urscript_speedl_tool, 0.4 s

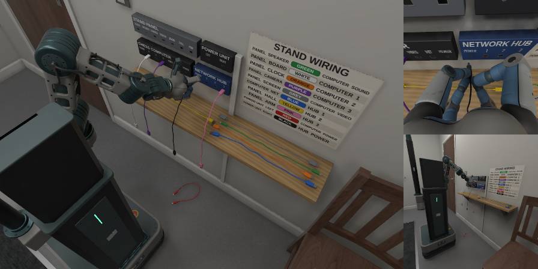R -56 765 838, 46 58 67, 33 59 -74, 8, tips 0 -13 158, 21 0 124, 0 13 160, -16 0 159. Base. Camera 1693, 0 80 61, 100 0 0

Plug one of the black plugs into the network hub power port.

speedl(in_tool([0.002, -0.001, 0.008, 0.00, 0.00, 0.00]), a=5)
rq_move(255)
set_thumb([0.000, 0.000, 0.000])
set_index([0.000, 0.000, 0.000])
set_middle([0.000, 0.000, 0.000])
set_ring([0.000, 0.000, 0.000])
set_base([0.000, 0.000, 0.000])
